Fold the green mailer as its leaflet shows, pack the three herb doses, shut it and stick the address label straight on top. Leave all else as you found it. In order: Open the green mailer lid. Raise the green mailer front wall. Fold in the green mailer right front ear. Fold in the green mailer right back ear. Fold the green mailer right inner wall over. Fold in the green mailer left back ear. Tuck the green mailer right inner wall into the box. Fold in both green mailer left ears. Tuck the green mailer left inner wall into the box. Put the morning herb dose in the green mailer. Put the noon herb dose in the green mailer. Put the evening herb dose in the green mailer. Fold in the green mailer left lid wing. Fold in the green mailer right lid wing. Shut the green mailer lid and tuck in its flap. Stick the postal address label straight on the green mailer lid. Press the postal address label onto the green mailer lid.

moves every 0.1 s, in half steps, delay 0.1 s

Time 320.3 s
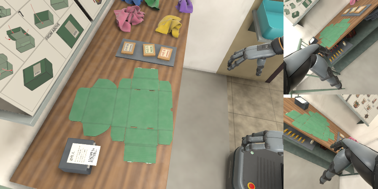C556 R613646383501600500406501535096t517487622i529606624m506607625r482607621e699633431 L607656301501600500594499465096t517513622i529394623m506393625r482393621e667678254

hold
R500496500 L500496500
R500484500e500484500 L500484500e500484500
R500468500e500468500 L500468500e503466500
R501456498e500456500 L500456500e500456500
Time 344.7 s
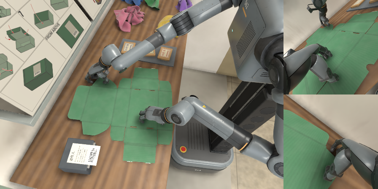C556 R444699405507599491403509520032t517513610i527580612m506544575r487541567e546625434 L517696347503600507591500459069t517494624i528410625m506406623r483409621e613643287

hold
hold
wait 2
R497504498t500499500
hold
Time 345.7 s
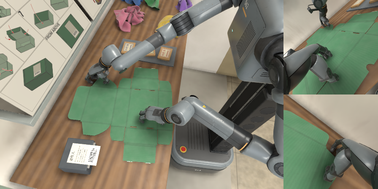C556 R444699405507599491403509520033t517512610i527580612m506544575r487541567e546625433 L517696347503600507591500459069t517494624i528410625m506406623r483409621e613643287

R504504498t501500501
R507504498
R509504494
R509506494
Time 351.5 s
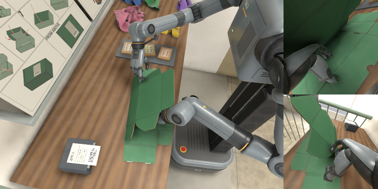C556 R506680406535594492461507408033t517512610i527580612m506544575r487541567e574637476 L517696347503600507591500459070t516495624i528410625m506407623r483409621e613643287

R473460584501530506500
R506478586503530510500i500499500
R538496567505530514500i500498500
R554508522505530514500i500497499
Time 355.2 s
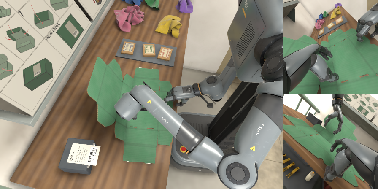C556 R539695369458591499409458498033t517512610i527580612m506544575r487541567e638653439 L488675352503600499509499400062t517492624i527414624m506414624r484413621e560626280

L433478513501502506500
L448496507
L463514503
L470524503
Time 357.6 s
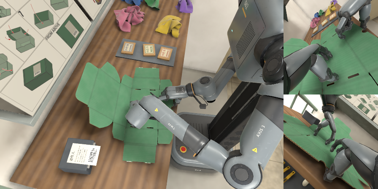C556 R530694370460592500408460500034t517511611i527580612m506544575r487541567e633655435 L499695352500600500508501400061t517492624i527415624m506414624r484413621e570632279

R469454505501490478500e466510500 L500534497
R459460509501492471500t500502499e449514492 Li500498501
R449472515502492470500e435514495 Lm500498501
R447482518503492472500t499503499e426512503 Li500497501
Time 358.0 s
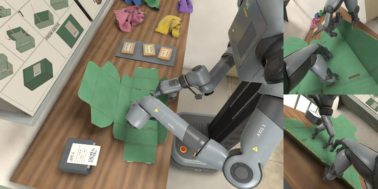C556 R524686371475597498404474494035t518511611i527580612m506544575r487541567e626656436 L499696352499600501508501400062t517493623i527416624m506415624r484413621e570633279

R446490523503494480500t499503499e427510516
R447496528502494487500e432506529 Lm500498501
R449504532500494493500t498503499e441500541 Lt499499500i500497500
R452512535500494497500e449496550 Li500496500m500497501
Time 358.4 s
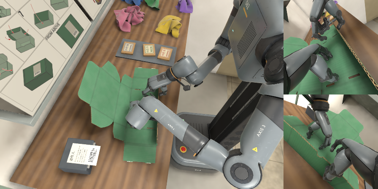C556 R514685377487599498402487487033t518512610i527580612m506544575r487541567e608658441 L499696352499600501508501400062t517493623i527415625m506415624r484413621e570633279

R452520535500496500500e454494550
R460522531500496500500e467494538
R496504526 Li500496500
R533482526501498498500t498501500 Li500495500
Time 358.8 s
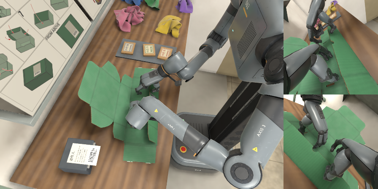C556 R508687382487599497402487484032t517513610i527580612m506544575r487541567e601657448 L499696352499600501508501400062t517493623i527415625m506415624r484413621e570633279

R548476525498496496500
R547484524495494494500 Lm500496502
R538494523490488490500t499500500 Lt498499501i500495501
R532502524486482485500
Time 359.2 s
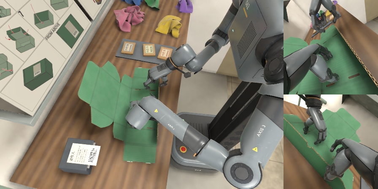C556 R519682387490599494403489480032t516514610i527580612m506544575r487541567e610656454 L499696352499600501508501400062t517493623i527415625m506414624r484413621e570633279

R530506524485480484500t501500500 Li501494500
R530508524485478484500t501500500 Lt498499500m500496501
R530508524485478484500t501499500
R527508520485482484500
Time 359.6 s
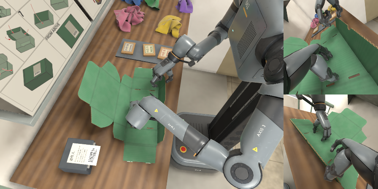C556 R528682391503598482406497465032t517513610i527580612m506544575r487541567e615653465 L499696352499600501508501400062t517493624i527414625m506415624r484413621e570633279

R516504512490488490500 Lm500495501
hold
hold
hold
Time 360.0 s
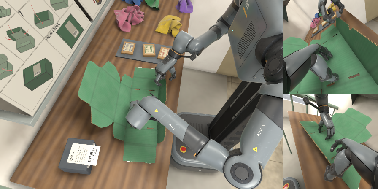C556 R532683393510597476409499458033t517513610i527580612m506544575r487541567e617650472 L499696352499600501508501400062t517492624i527413625m506414624r484413621e570633279

Lt497499500
hold
R490504500 Lm500495502
hold
R492504501 Lt497499499
R493504500
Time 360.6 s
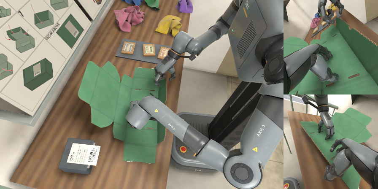C556 R531683393510597476409499459033t517513610i527580612m506544575r487541567e617650472 L499696352499600501508501400062t517492624i527413625m506414624r484413621e570633279

Lm500494502
hold
R492522514
R489552536501498498500 Li500497499
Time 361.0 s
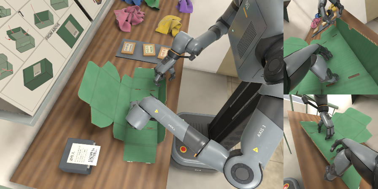C556 R531683393510597476409499459033t517513610i527580612m506544575r487541567e617650472 L499696352499600502508502400063t517493623i527413625m506414624r484413621e570633279

R476560540 Li500497500
R457550528498498499500 Lt498499501i500498500
R439532512 Li500501500
R432514502500500500500 Li500502500m500493502
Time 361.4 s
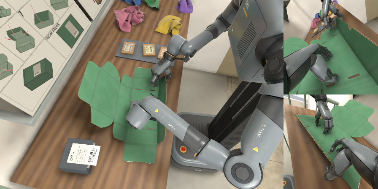C556 R527694400511597476410500457033t517512610i527580612m506544575r487541567e615648475 L499696352498600501508501400064t517493623i527411625m506415624r484413621e570633279

R431504489
R434506475 Li500503500m500492502
R443504459 Lt498498500
R457502447t500501501 Li500503500m500491502
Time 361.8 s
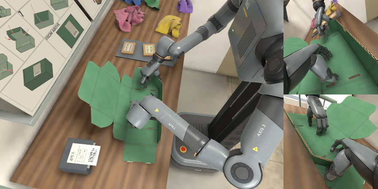C556 R513695398511596476410500457033t517512610i527580612m506544575r487541567e602650471 L499696352498600501508501400064t517494624i527412624m506415624r484413621e570633279

R475502440 Li500503501
R494502436 Lt498497500i500504501
R494500474t501501500 Lm500490502
R480496537 L501532496
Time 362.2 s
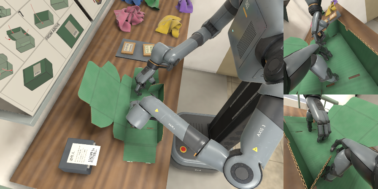C556 R508695386511597476410500457033t516512611i527580612m506544575r487541567e595653462 L499696352499600501508501400063t517493624i527412625m506415624r484413621e570633279

R472496583 Li500505500
R472498596 Li499506500
R471500590494508498500
R469500576486520499500
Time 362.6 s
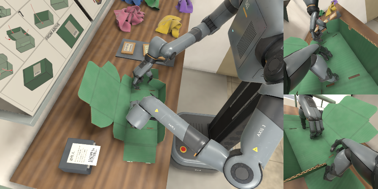C556 R503694402510596476409499458033t517513611i527580612m506544575r487541567e596648473 L499696352499600501508501400063t516493624i527413625m506415624r484413621e570633279

R467502570481528499500 Lt499497500i499506500m500489502
R465504569480530497500
R459508559480530500500
R451510546480530500500 Lt499496500i499506500m500488502
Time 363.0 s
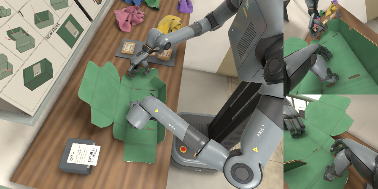C556 R497693417504592460403495478033t517513611i527580612m506544575r487541567e601648475 L499696352499600501508501400063t516494624i527413625m506415624r484413621e570633279

R444512519484528501500
R441514486488524503500 Li499506500
R460514463492516504500 Lm500487502
R493512448
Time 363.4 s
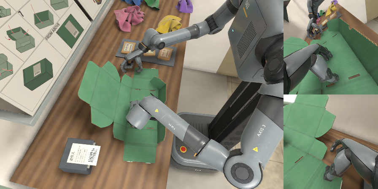C556 R487695419495587450400492496033t517513611i527580612m506544575r487541567e599651469 L499696352499600501508501400063t517493623i527414625m506415624r484413621e570633279

R524508453
R546502471 Lt499496500
R554496477 Lm500487501
R552492473
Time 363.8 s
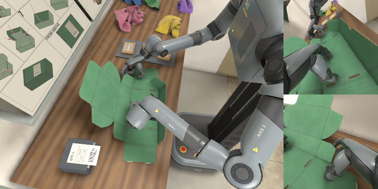C556 R491696411493586450400491499033t517513611i527580612m506544575r487541567e604654462 L499696352499600501508501400062t517493623i527414625m506415624r484413621e570633279

R543490465
R534492453
R520496445 Lm500489502
R506500438i500499500 Lt499495500m500490502
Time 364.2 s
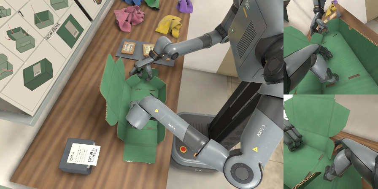C556 R502693402492586449400491500033t517513611i527581612m506544575r487541567e614656456 L499696352499600501508501400064t517493623i527415625m506412624r484413621e570633279

R496504438505502496500e489510455
R494504436514506491500t500499499i500499500e475508462 Lm500491502
R496506438521510488500e464506469
R496506440522512486500e459504468 Lm500492502
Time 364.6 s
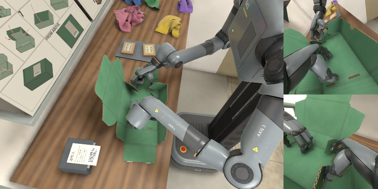C556 R503693390494589454400494502033t517513610i527580612m506544575r487541567e612657449 L499696352499600501508501400064t517493623i527415625m506411624r484413621e570633279

R497504456517510490500e466502475 Lt500495500
R495502479 Li500504500m500493502
R495504496 Lt500494501
R494504501501500498500
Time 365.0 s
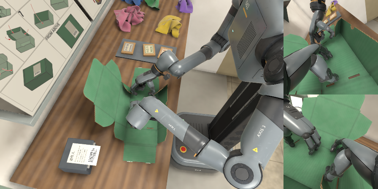C556 R504693382496594465400499508033t517512610i527579612m506544575r487541567e605658444 L499696352498600501508501400064t517493623i527415625m506411624r484413621e570633279

Rt500500501 Lm500494503
Ri500501500 Lm500494502
Li500502500
R498506526e503496530 Li500500501m500495502
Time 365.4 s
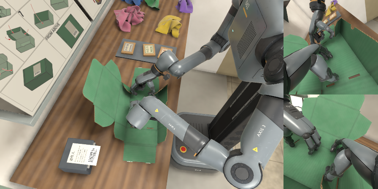C556 R504693382497594466400499508033t517512610i527579612m506544575r487541567e605658444 L499696352498600501508501400062t517493624i527417625m506412625r484413621e570633279

R506508566e518492557 Li500499501
R509508593e532490565 Lm500496502
R511508597e536488563 Li500498500m500497502
R508496587503494500500 Lt500495500i500497500
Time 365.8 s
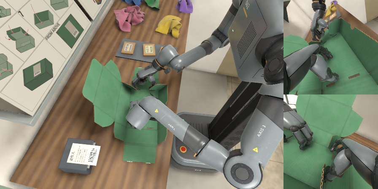C556 R506694394497594466400499508033t517512611i527580612m506544575r487541567e609657454 L499696352498600501508501400062t517493624i527417625m506411625r484413621e570633279

R503476571506484499500 Lm500497502
R498462558508474499500 Li500496500m500498502
R495456548511468498500 Lt500495499i500495499
R495464538512464501500 Lm500499501
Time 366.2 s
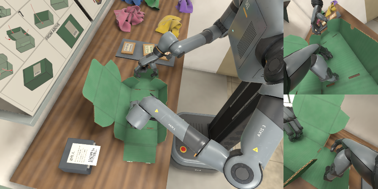C556 R508689411500595469400499497033t517512611i527580612m506544575r487541567e611652469 L499696352498600501508501400062t517493624i527417625m506411625r484413621e570633279

R493482527509464504500 Li500496499
R493494520506464505500 Lt499493500i500500501
R494500515505464506500 Li500501500m500499502
R494504515502464507500 Li500502500m500500502
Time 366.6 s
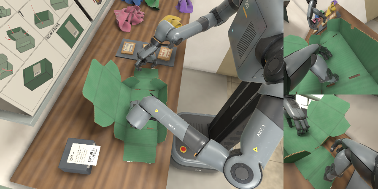C556 R508683418504597478406496466033t517512611i527580612m506544575r487541567e605642485 L499696352498600501508501400065t517494623i527412625m506412624r484413621e570633279

R494506515502464507500 Li500502500
R494508515505464506500
R492508514505464506500 Lt500492501
R492508514505464506500 Li500502501m500500503
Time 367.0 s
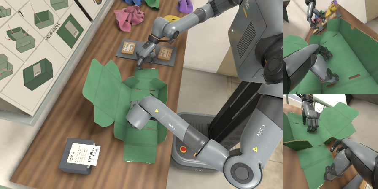C556 R508684421504598481418493444033t517512611i527580612m506544575r487541567e601636491 L499696352498600501508501400065t517494623i527413624m506412624r484413621e570633279

R493510517504464508500
R494510515504464508500 Lt500491500m500501502
R495510514505464506500 Li500502500
R493510512504464505500
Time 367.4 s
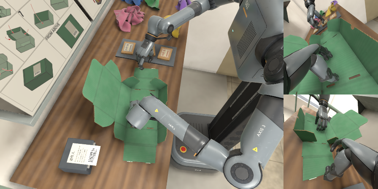C556 R508685425502599486437491423033t517512611i527580612m506544575r487541567e596629496 L499696352498600501508502400064t517494624i527414625m506413625r484413621e570633279

R493512512505464506500
R497520510505464506500
R497530510502466507500 Lm500501501
R498544506501468506500 Lt500491500
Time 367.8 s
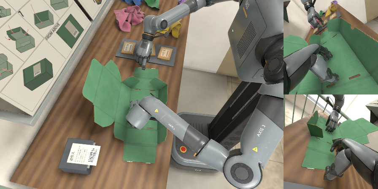C556 R508688428500599490462491408033t517512611i527580612m506544575r487541567e590625497 L499696352498600501508502400064t517494624i527414625m506413625r484413621e570633279

R502556501501470506500 Li500503499m500502501
R500546497499480504500 Lt500490500
R500524497
R496506499500498500500 Li500501500
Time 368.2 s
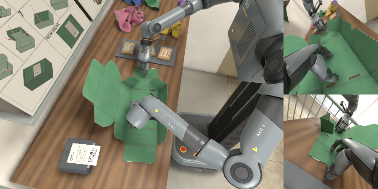C556 R509698428498599489483489402033t517512611i527580612m506544575r487541567e587628494 L499696352498600501508501400063t517494624i527416624m506413624r484413621e570633279

Lm500503502
Li500500501
R496504499501500498500
Li500499501
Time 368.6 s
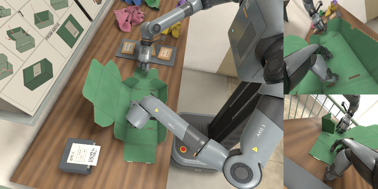C556 R509698428498599489483489402033t517512611i527580612m506544575r487541567e587628494 L499696352498600501508501400063t517493624i527416624m506413624r484413621e570633279

R496506499 Lt500490500m500503502
Li500498500
R496506499
R496508499 Li500497500m500504501
